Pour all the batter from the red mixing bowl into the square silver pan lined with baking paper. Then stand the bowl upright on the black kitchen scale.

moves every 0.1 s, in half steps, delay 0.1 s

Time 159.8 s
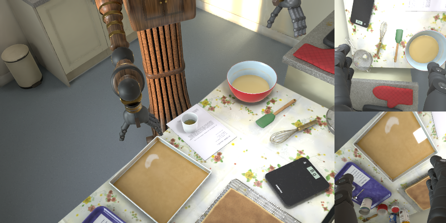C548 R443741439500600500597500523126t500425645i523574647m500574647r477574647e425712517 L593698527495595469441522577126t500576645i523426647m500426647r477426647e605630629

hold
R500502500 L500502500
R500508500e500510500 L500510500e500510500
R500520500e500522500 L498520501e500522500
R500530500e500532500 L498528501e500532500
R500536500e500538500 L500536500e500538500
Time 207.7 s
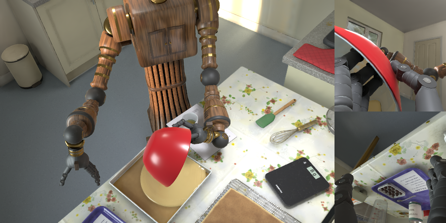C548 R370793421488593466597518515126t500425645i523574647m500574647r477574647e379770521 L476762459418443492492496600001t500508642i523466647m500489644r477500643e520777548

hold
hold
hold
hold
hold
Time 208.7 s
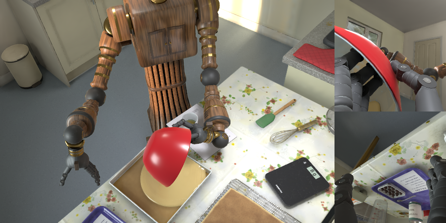C548 R370793421488593466597518515126t500425645i523574647m500574647r477574647e379770521 L476762459418443492492496600001t500508642i523466647m500489644r477500643e520777548

hold
hold
hold
hold
hold
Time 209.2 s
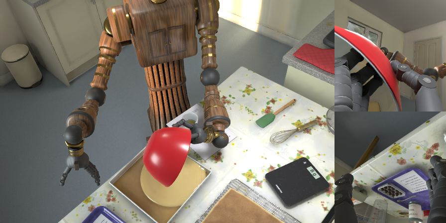C548 R370793421488593466597518515126t500425645i523574647m500574647r477574647e379770521 L476762459418443492492496600001t500508642i523466647m500489644r477500643e520777548

hold
hold
hold
hold
hold
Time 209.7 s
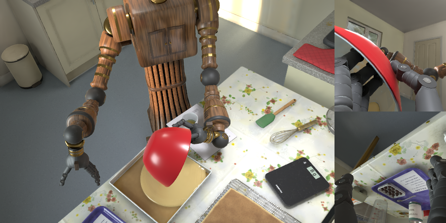C548 R370793421488593466597518515126t500425645i523574647m500574647r477574647e379770521 L476762459418443492492496600001t500508642i523466647m500489644r477500643e520777548

hold
hold
hold
hold
hold
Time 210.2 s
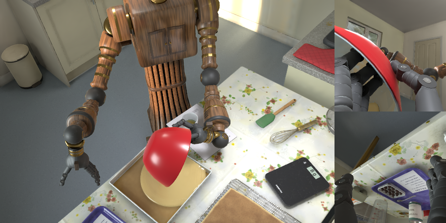C548 R370793421488593466597518515126t500425645i523574647m500574647r477574647e379770521 L476762459418443492492496600001t500508642i523466647m500489644r477500643e520777548

hold
hold
hold
hold
hold
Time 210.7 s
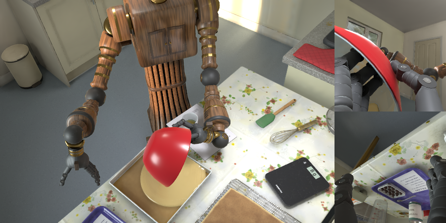C548 R370793421488593466597518515126t500425645i523574647m500574647r477574647e379770521 L476762459418443492492496600001t500508642i523466647m500489644r477500643e520777548

hold
hold
hold
hold
hold
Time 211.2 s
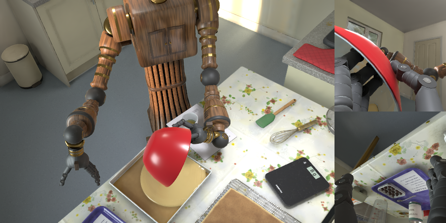C548 R370793421488593466597518515126t500425645i523574647m500574647r477574647e379770521 L476762459418443492492496600001t500508642i523466647m500489644r477500643e520777548

hold
hold
hold
hold
hold
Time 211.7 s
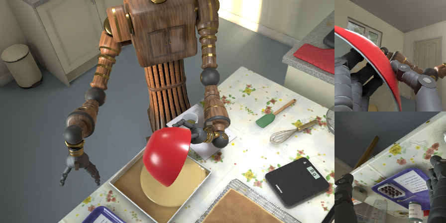C548 R370793421488593466597518515126t500425645i523574647m500574647r477574647e379770521 L476762459418443492492496600001t500508642i523466647m500489644r477500643e520777548

hold
hold
hold
hold
hold
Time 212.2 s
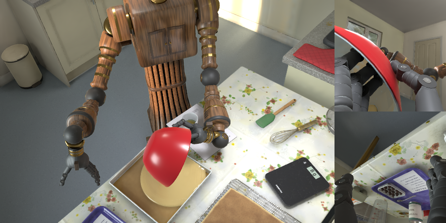C548 R370793421488593466597518515126t500425645i523574647m500574647r477574647e379770521 L476762459418443492492496600001t500508642i523466647m500489644r477500643e520777548

hold
hold
hold
hold
L499498505495498499500
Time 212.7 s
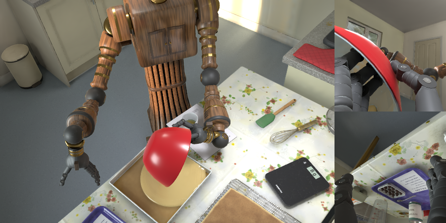C548 R370793421488593466597518515126t500425645i523574647m500574647r477574647e379770521 L476762459418443492492496600001t500508642i523466647m500489644r477500643e520777548

L497498506491498496500
L494500510484498493500
L493500511479498491500
L491502512474498487500
L491502512470498485500
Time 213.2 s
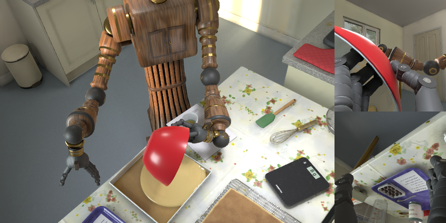C548 R370793421488593466597518515126t500425645i523574647m500574647r477574647e379770521 L474763461414449497491511599001t500508642i523466647m500489644r477500643e520776547

L489504513468496481500
L488506511468494481500
L489508509468494481500
L489508504467492480500
L489508502469492479500t500480488i500513497m500509496
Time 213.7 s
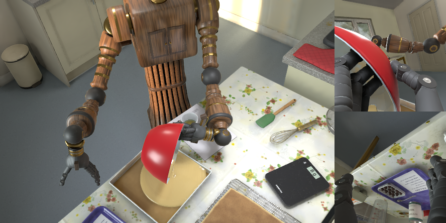C548 R370793421488593466597518515126t500425645i523574647m500574647r477574647e379770521 L471766463406467504490540591001t500507642i523465647m500489644r477500643e521775546

L489508502469492479500
L490508499469490479500
L490510499469490479500
L494512497472488479500
L496510498472488479500
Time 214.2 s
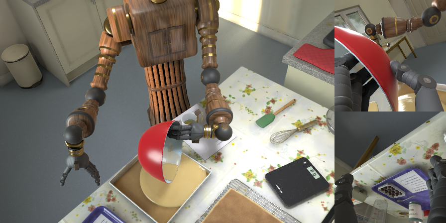C548 R370793421488593466597518515126t500425645i523574647m500574647r477574647e379770521 L468770462401489501494564577000t500507642i523465647m500489644r477500643e520777547

L499510498473488477500
L502508496473488477500
L506510494474486478500
L510508494474486478500
L516510495474486478500i500514497r500509495
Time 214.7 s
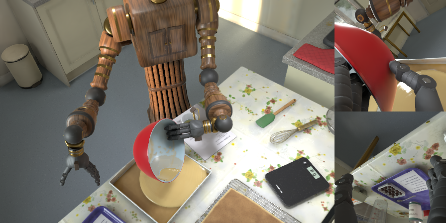C548 R370793421488593466597518515126t500425645i523574647m500574647r477574647e379770521 L469774461401509490501579561000t500506641i523465647m500489644r477499644e518780550

L523508496473486477500
L530508496474486476500
L539506496477484476500
L549506497477482476500
L560504496477482476500
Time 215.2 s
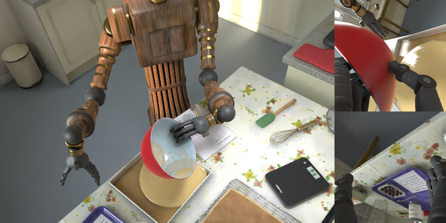C548 R370793421488593466597518515126t500425645i523574647m500574647r477574647e379770521 L479777459409530471515589543000t500506641i523466647m500489644r477499644e519787556

L573504495482482476500
L585504495483480475500t500482490i500511498r500511494
L596504495486478476500
L601502495490478478500
L604500493492478479500r500513493
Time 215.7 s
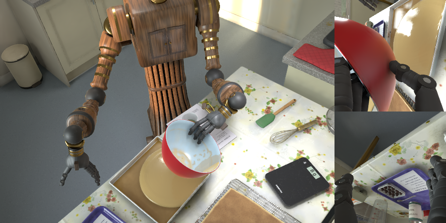C548 R370793421488593466597518515126t500425645i523574647m500574647r477574647e379770521 L503779457426545450529589536000t500506641i523468646m500489644r477498645e530791561

L604500493495480480500
L603500491496482481500
L603502491499482482500
L603502491500482484500i500508499m500508497r500514492
L603502491501482486500
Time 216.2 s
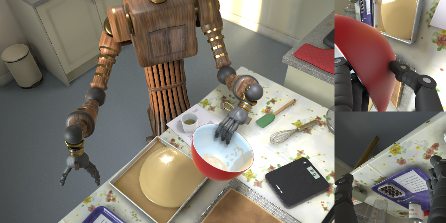C548 R370793421488593466597518515126t500425645i523574647m500574647r477574647e379770521 L532781454445557439538582542000t500506641i523470646m500490644r477498645e546789563

L604504493502484487500i500506500r500515491
L606504492502484487500
L606504492503486489500
L603504491501486490500t500483491i500507499r500516491
L604506493502486492500
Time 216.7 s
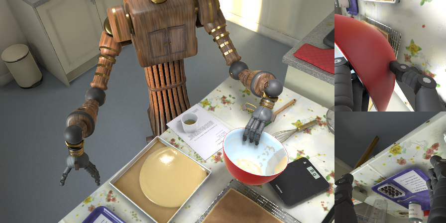C548 R370793421488593466597518515126t500425645i523574647m500574647r477574647e379770521 L561783451461565435541576551000t500506641i523469646m500490644r477498645e560782563

L604506496502488492500
L599504496501490495500i500506499r500517490
L592504496500492496500
L579502496500494496500
L564502498501496497500
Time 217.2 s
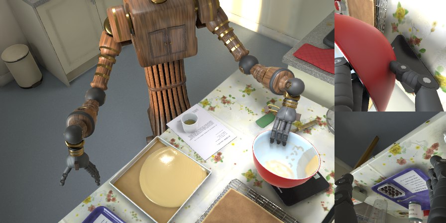C548 R371793421488593466597518515126t500425645i523574647m500574647r477574647e379770521 L587785450469569435540572557000t500507642i523470646m500490644r477498645e571772562

L546500499
L532498500497498499500m500507497r500517489
L514498501
hold
hold
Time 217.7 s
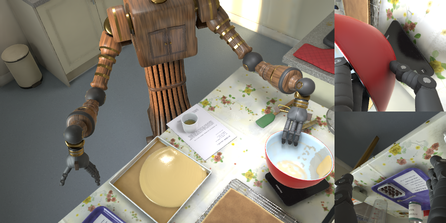C548 R371793421488593466597518515126t500425645i523574647m500574647r477574647e379770521 L595786450471570435540571558000t500507642i523470646m500490644r477498645e574768561

Lr500518488
L500496500
hold
L500496500
hold
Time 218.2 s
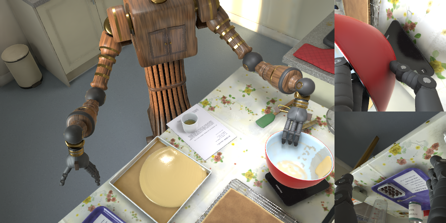C548 R370793421488593466597518515126t500425645i523574647m500574647r477574647e379770521 L595786449471570435540571558000t500507642i523470646m500490644r477498645e574768561

hold
L498496501t500483491r500519487
hold
hold
hold
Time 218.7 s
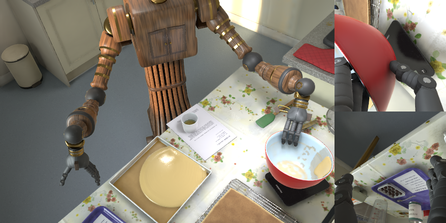C548 R370793421488593466597518515126t500425645i523574647m500574647r477574647e379770521 L595786449471570435540571558000t500507642i523470646m500490644r477498645e574768561

hold
hold
hold
Li500505499r500520486
hold
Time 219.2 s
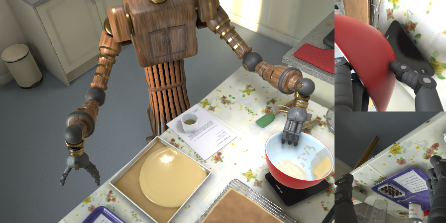C548 R370793421488593466597518515126t500425645i523574647m500574647r477574647e379770521 L595786449471570435540571558000t500507642i523470646m500490644r477498645e574768561

hold
hold
hold
hold
hold
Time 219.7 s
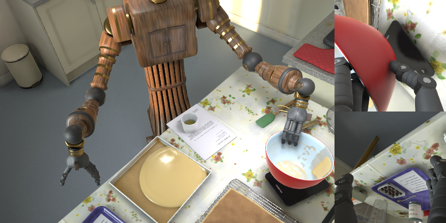C548 R370793421488593466597518515126t500425645i523574647m500574647r477574647e379770521 L595786449471570435540571558000t500507642i523470646m500490644r477498645e574768561

hold
Lt500484492i500505500m500506497r500521485
hold
hold
hold
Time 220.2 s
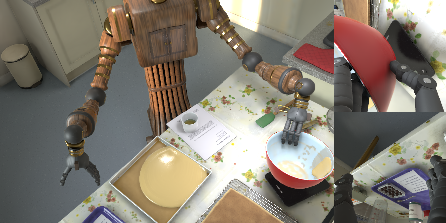C548 R370793421488593466597518515126t500425645i523574647m500574647r477574647e379770521 L595786449471570435540571558000t500507642i523469646m500490644r477499644e574768561

hold
hold
hold
hold
hold
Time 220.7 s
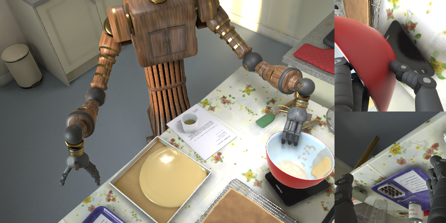C548 R370793421488593466597518515126t500425645i523574647m500574647r477574647e379770521 L595786449471570435540571558000t500507642i523469646m500490644r477499644e574768561

hold
hold
Lm500506498r500521484
hold
hold
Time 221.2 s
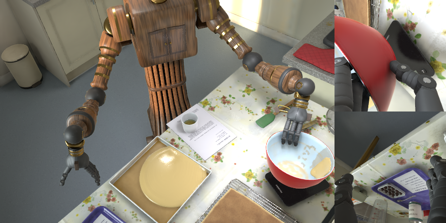C548 R370793421488593466597518515126t500425645i523574647m500574647r477574647e379770521 L595786449471570435540571558000t500507642i523469647m500490644r477499644e574768561

hold
hold
hold
hold
hold
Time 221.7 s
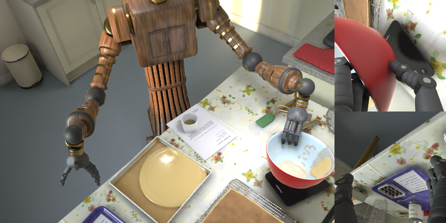C548 R370793421488593466597518515126t500425645i523574647m500574647r477574647e379770521 L595786449471570435540571558000t500507642i523469647m500490644r477499644e574768561

hold
hold
hold
hold
hold
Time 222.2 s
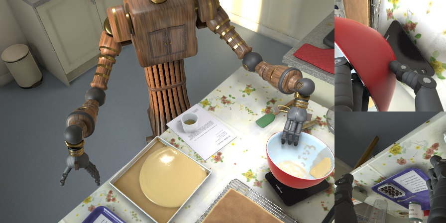C548 R370793421488593466597518515126t500425645i523574647m500574647r477574647e379770521 L595786449471570435540571558000t500507642i523469647m500490644r477499644e574768561

hold
hold
hold
L506506499499498498500
L512518497501498495500
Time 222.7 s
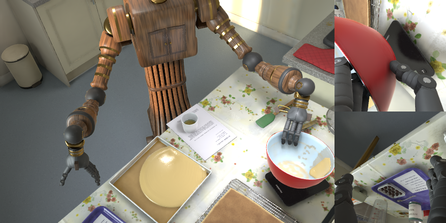C548 R370793421488593466597518515126t500425645i523574647m500574647r477574647e379770521 L595787449471570435540571559000t500507642i523469647m500490644r477499644e573768560

L512524497506500490500
L512526497509500488500
L511528498511500487500
L511528498509500488500
L506526499504500491500t500485492i500506499r500522484
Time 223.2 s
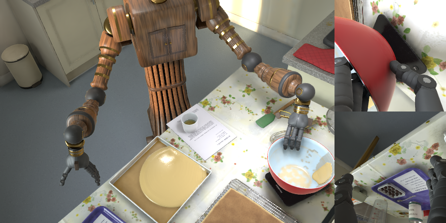C548 R370793421488593466597518515126t500425645i523574647m500574647r477574647e379770521 L599795448479579442547560565000t500507642i523469647m500490644r477499644e571765556

L504522500
L503518501
L501510502
hold
L499498503
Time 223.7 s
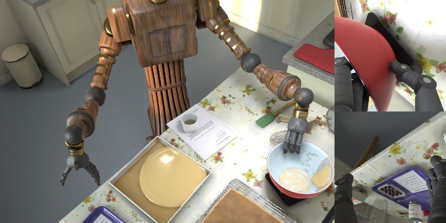C548 R371793421488593466597518515126t500425645i523574647m500574647r477574647e379770521 L599800448481580443548558566000t500507642i523469646m500490644r477499644e570766556

hold
hold
L500496500
hold
hold
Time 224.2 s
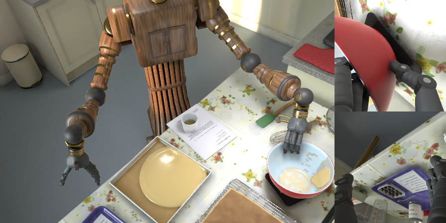C548 R370793421488593466597518515126t500425645i523574647m500574647r477574647e379770521 L599800448481580443548558566000t500507642i523469646m500490644r477499644e570766556

hold
hold
L501498502500500500500t500490496i500504500m500504499r500515491
Lt500498499i500501500m500501500r500504498
L500496500t500501500i500499500m500499500r500499500
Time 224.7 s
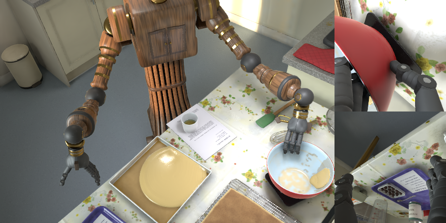C548 R370793421488593466597518515126t500425645i523574647m500574647r477574647e379770521 L599800448481580444548558566000t500507642i523469647m500490645r477498644e570765556

Lt500502500i500497500m500498500r500498500
Lt500503500i500496500m500496500r500497499
Lt500507500i500494500m500494500r500493500
Lt500521501i500487500m500485501r500478501
Lt500521502i500489500m500484502r500481502
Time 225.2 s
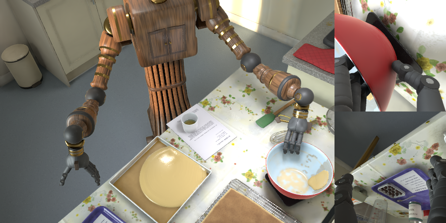C548 R370793421488593466597518515126t500425645i523574647m500574647r477574647e379770521 L599800448481580443548558566016t500516643i523462647m500482645r477488645e570765556

Lt500516502i500495500r500482502
Li500502500m500493501r500490501
Li500505500
Li500507500r500497500
Li500507500r500498500
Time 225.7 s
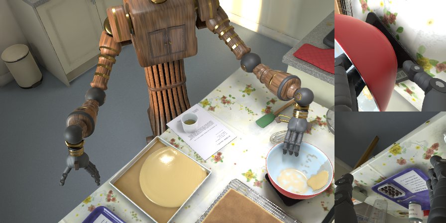C548 R370793421488593466597518515126t500425645i523574647m500574647r477574647e379770521 L599800448481580443548558566044t500532645i523460647m500470647r477470647e570766556

Li500507500
Lt500501500i500507500
hold
hold
hold
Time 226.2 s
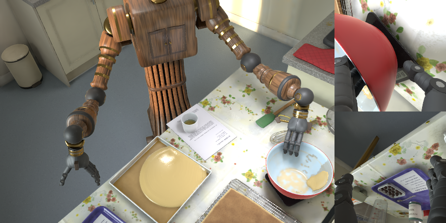C548 R370793421488593466597518515126t500425645i523574647m500574647r477574647e379770521 L599800448481580443548558566045t500532645i523468647m500470647r477469647e570766556

L500486504t500506500i500496500m500494500r500494500
L501472509t500514500i500485499m500485500r500486500
L502456515t500519500i500479499m500481500r500481500
L502442520i500485500
L503428526i500493500
